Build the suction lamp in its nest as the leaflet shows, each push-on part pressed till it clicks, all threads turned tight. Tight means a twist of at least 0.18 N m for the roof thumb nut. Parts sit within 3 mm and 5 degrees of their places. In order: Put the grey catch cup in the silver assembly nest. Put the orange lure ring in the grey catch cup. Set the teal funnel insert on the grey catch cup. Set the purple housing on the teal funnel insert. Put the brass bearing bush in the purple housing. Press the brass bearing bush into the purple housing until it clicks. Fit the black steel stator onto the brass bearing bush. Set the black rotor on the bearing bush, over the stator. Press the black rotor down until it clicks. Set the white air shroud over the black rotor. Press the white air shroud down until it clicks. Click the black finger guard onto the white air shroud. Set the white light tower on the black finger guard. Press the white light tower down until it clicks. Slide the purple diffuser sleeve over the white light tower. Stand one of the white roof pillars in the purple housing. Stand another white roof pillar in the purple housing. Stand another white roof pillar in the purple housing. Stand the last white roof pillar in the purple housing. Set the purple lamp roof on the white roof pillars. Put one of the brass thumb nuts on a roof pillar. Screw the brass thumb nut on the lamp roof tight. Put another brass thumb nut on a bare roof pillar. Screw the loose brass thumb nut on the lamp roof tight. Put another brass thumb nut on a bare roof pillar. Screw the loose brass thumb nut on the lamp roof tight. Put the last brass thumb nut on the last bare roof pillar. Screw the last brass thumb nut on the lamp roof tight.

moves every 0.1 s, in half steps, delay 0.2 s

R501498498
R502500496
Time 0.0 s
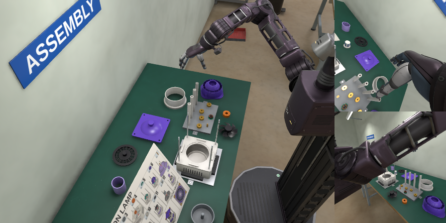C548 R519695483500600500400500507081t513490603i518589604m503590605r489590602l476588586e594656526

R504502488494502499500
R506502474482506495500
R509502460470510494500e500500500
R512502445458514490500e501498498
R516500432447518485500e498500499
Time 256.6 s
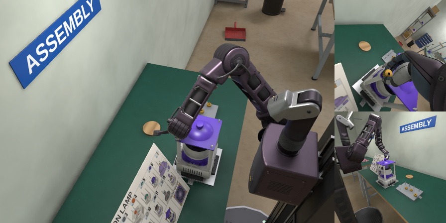C548 R500718409500600500514500599018t513522605i521552606m505554606r492536548l482535543e541634416

R502498496500390500500i499509499l500499503e539498582
R502498496498388499500t499498500i499505500m500503500r500498505l500499502e538516607
R499500497498388499500t499501500r500499504l501499504e541538624
R499502497499388502500e543564636
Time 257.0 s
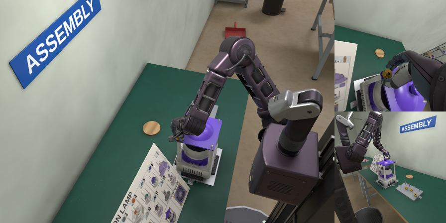C548 R500718409500600501454500589033t513516604i521561605m505561605r492535548l482534544e547632426

R502500496499388502500t500502500r500500502l500499503e549584634
R501498498500392500500l500499502
R501500498500398500500r500500502
R500500496500404500500l500500501
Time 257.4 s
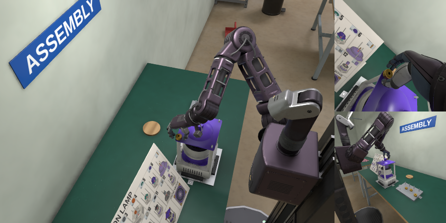C548 R500718409500600500403500525032t513517604i520562606m505561605r492534553l482533548e556644454

R500498496500406500500r500500502e521566551
R499498497499408502500e502592550
R499500502500406500500e484606541
R500502500500400500500e467594521
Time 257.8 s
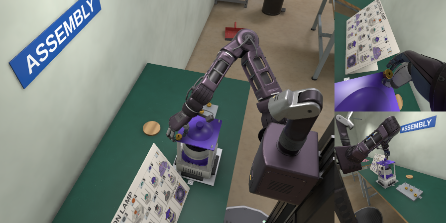C548 R500718408501600500411501454031t513518604i520562606m505561605r492534555l482532550e564657467

R501502498500394500500t500505500i500494500m500495500
R502500496500390500500
R503498495499410502500i500493500m500494500
R502500496499456502500t500504500i500493500m500494500
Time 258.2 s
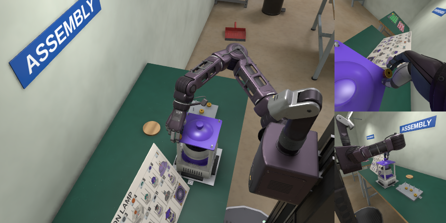C548 R500718409501600500464501407029t513518604i520560606m505560605r492534556l482533550e558676472

Rt499499500i500493500m500494500
Rt499501499i500498499m500499499
Rt499507498i499496498m500497498r500500499
R499500497502524501500t500514496i499494497m500495497r500500497l501501498e515486505
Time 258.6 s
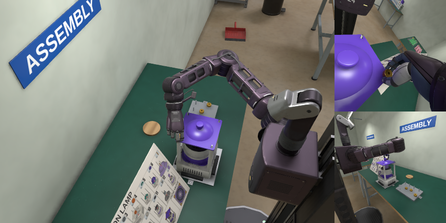C548 R500718409500600499504499400020t514521605i520553606m505554606r492534556l482533550e551680469

R499500497502568501500t501517496i499492498m500493498
R499498497500596500500i499493498m500493497
R499498497500602500500t501514496r500500498l500500498e553456511
R499500497500600500500t502514496i498492497r500500498
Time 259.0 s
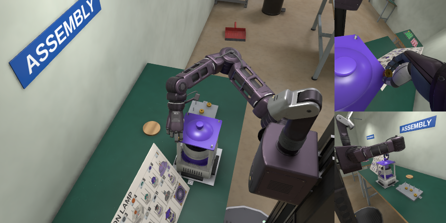C548 R500718409500600501481501402018t513522604i520552605m505554605r492534553l482533548e555677471

R499498497499596502500r500500498l500500498e527444491
R499498497499594502500r500500498l500500498
R498500499500598500500
R498500499498608499500m499492497r500500498l500501498
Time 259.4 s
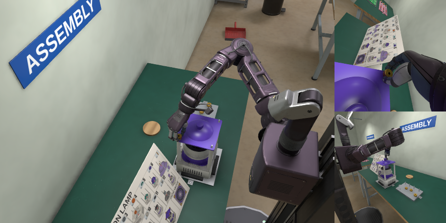C548 R500718409500600501420500440018t513523604i520552605m506554605r492534551l482533546e563667471

R498498499500612500500e444448442
R499498497500612500500e443414408
R499500497500614500500t503514496r499501499l500501499e451388370
R501500498502614501500e465390348
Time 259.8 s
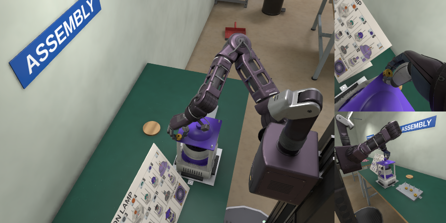C548 R500718409501600500401501512018t513523604i520552605m505554605r492534549l482534544e556657463

R502498501502612501500e470420350
R502498501500612500500e468456376
R502498501500612500500r500501499e465484401
R503498499500608500500t501512497i499493498m500494498e468498417
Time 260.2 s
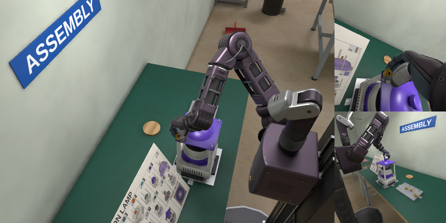C548 R500718409500600500443500582018t514523604i520552605m505554605r491535548l482535543e547636434

R502498496502572501500t500505499i500497499m500498499
Rt500499500i500501500m500501500r500499501
R501500498500468500500t500497500i500503500m500502500
R501500498498418499500t501495500i500505500m500504500
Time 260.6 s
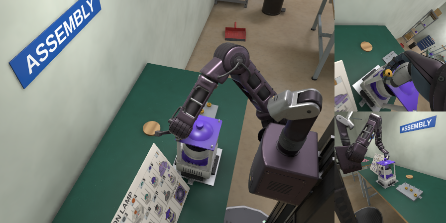C548 R500718409500600501512499599018t514522604i520552605m505554605r491536547l482535543e541634417

R504500497498394499500t500495500i500508500m500507500r500500502l500498502
R502498496500388500500t499496500i500506500m500505500r500498503l501498503e541504588
R500498496500390500500t499499500r500499505l500499505e539524609
R500500496500390500500t499501500l500499504e539550632
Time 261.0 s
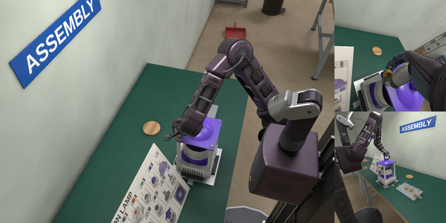C548 R500718409500600500465500594028t514518604i520558605m505559605r492534549l482535543e546632424

R501500498499390502500r500500502e545570637
R501500498499390502500r500500502e552584627
R501500498500394500500l501500502
R501500498501400498500
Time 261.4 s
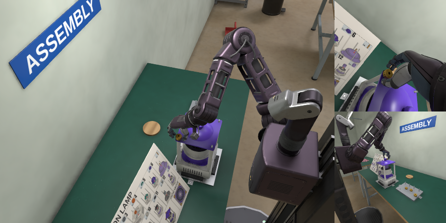C548 R500718409500600500407500537032t513517604i520561605m505561605r492533553l482533548e555642450

R500500496500404500500r500501501e531554549
R499500497499408502500e514572547
R498500499500410500500e494596546
R500500500500404500500e475604532
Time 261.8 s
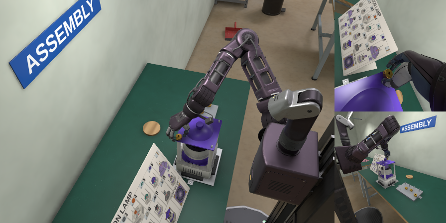C548 R500718408501600500407501463031t513517604i520561605m505561605r492533555l482533550e564655466

R500500500500396500500t499504500i500495500m500495500
R501500498500390500500
R503500495500394500500t500504500i500495500m500495500
R503500495499428502500t500504500i500495500m500495500
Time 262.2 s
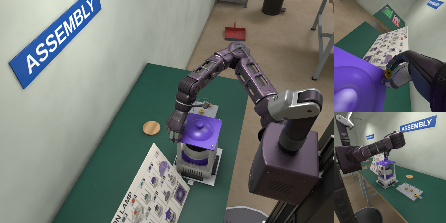C548 R500718409500600500454500411029t513518604i520560605m505560605r492534555l482533550e559674472

R502500496499472502500t500499500i500495500m500495500
Ri500495500m500495500
Rt499503499i499499499m500499499
R501500498503506499500t500510498i499497499m500497498r500500499l500500499
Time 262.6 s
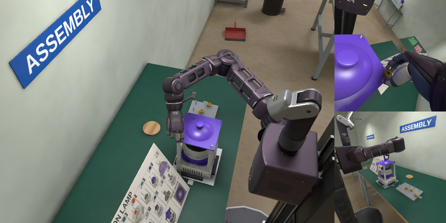C548 R500718409500600499504499400021t513520605i520554606m505554606r492534555l482533550e551680469

R500500500503542499500t501514497i499496499m500496498r500500497l500500498
R499500497502584501500m500495498e555474524
R501498498499602502500m500494498l501500498
R499498497499604502500i499494498r500500498l501500498
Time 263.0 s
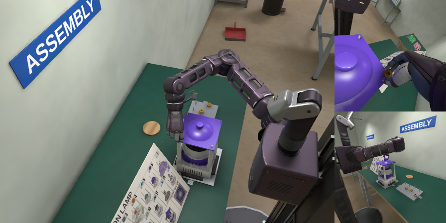C548 R500719409501600501492501400019t513522604i520553605m505554605r492534554l482533549e553679470

R499500497500602500500t501512497i499493498m500492497r500500498
R499500497500600500500t501514496i499493497m500491496r500500498l500500498e515448488
R499500497500598500500t502514496r500500498l500500498
R499500497500604500500r500500498
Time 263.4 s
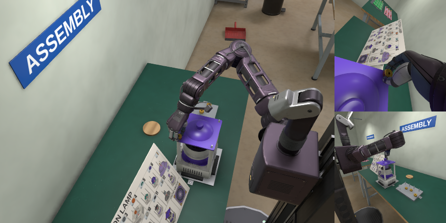C548 R500718409500600501425501434018t513523604i520553605m505554606r492534552l483533547e563670472

R498498499500608500500r500500498l500500498
R499498497500610500500r500501498l500501498e443426426
R499500497500610500500e449392389
R499498497502612501500e460380358
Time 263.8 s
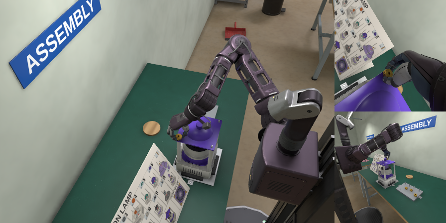C548 R500719409501600500400501503018t513523604i521552605m506554605r492534549l482533545e557660466

R501498498502614501500e469394339
R500498500502614501500t503513497i498494499m499492497r499501499l500501499e471434358
R500498500499596502500t502508498i499497499m499495498r500501499l500501500
R501498498499552502500t500501500i500499500m500499500r500500501l500500501
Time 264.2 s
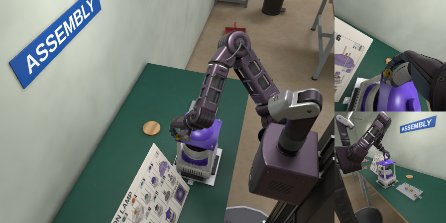C548 R500719409501600500434500575018t513523604i520552605m506554605r492535548l482534543e548637438

R501498498500498500500t500498500i501501500m501502500r500499501l500499500
R501498498501442498500t500496500i500504500m501504500l500499500e524496532
R502500496500404500500t500495500i500507500m500507500r500500501l500499501
R504500497500392500500i500507500r500499502l501499503e546522600
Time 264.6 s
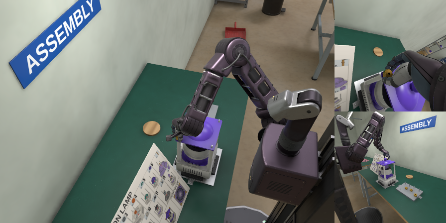C548 R500718409500600500469500595020t513521605i521553605m506555606r492535548l482534544e544635427

R502500496500388500500t499499500m499503500r500499505e543556627
R501500498500388500500i499502500l500500504e550576631
R501500498500392500500l500500503e553580612
R502500496500396500500r500500502
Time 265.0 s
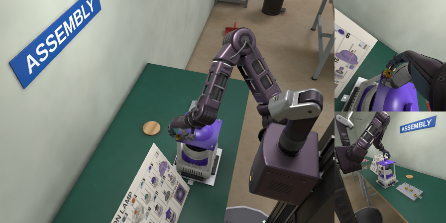C548 R500718409500600500411500547031t513517604i521560605m505561605r492534551l482533546e553640446

R502500496498402499500l500500501
R500500496498408499500r500500502l500500501e524558546
R497498496499408502500e504580545
R498500499499406502500e486600540
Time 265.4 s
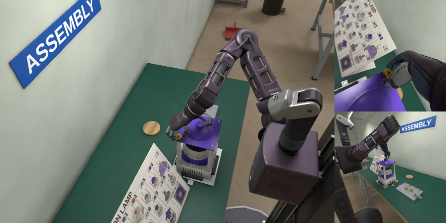C548 R500719409501600500404501472031t512517604i520561605m505561605r492533554l482533549e563654465

R502502501500400500500
R503502499502394501500t500505500i500496500m500495500
R502500496502388501500
R500498496500408500500t500505500i500496500m500495500
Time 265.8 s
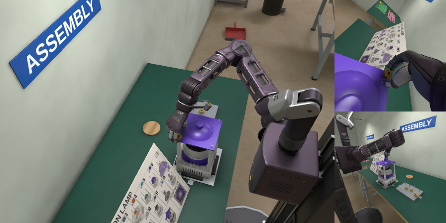C548 R500719409501600500445500417031t512517604i520561605m505561605r492533555l482533550e561671472

R500498496497452501500t500504500i500496500m500495500
Rt500499500i500496500m500495500
Ri500495500m500494500
Rt500504499i500499500m500498499
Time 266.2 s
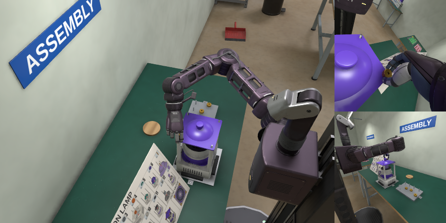C548 R500718409500600499504499400022t513521605i520556605m505555606r492533555l482533550e551678469

R501500498503522499500t501511498i500498499m500496498r500501499
R500502500503564499500t502517496i499496499m500495497r500500497l501500498e543478517
R501500498500596500500t502517495i499494498m500493497
R502498496499602502500i499492498m500492497
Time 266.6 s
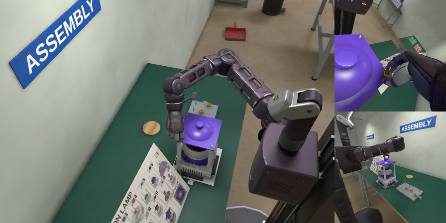C548 R500718409500600500498500400020t512521605i520554605m505554606r492534555l482533550e552678470

R503498495499598502500t503515496r500500498l501500498e543444499
R501498494500596500500r500500498
R501498494500594500500t504515496r500500498l500500498
R500500496500596500500
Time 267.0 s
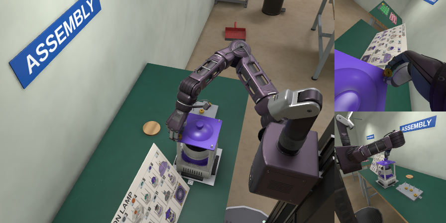C548 R500719409500600500433500426017t511524604i520554605m505553605r492533552l483533547e562669472

R499500497500602500500r500500498l500500498
R499498497502608501500
R498498495502612501500e440430418
R498500495502612501500t505516496r500501499l500501499e448400382
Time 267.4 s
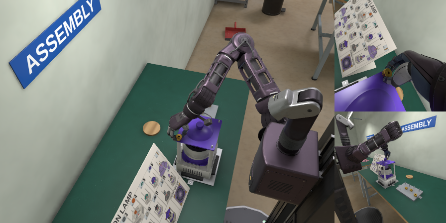C548 R500719409501600500401501488017t511523604i520554605m505553605r492533550l482533545e560659466

R499500497502612501500e460392354
R498498499503612499500e467414349
R498498499503614499500r499501499l500501499e464454372
R498500499502612501500e463482396
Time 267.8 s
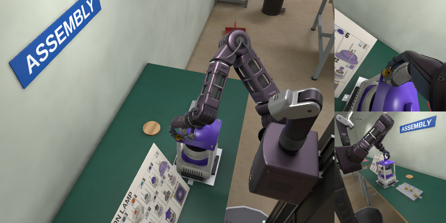C548 R500719409500600499424501565017t511523605i520554605m505553605r492534549l482534544e549640444

R497500501502612501500t505515495m500493497e466494409
R498498499503584499500t502508498i499497499m500497499e476500432
R498500499503538499500t500501500i500501500m500501500r501500501l500499501
R498500499500482500500t500498500i500503500m500503500
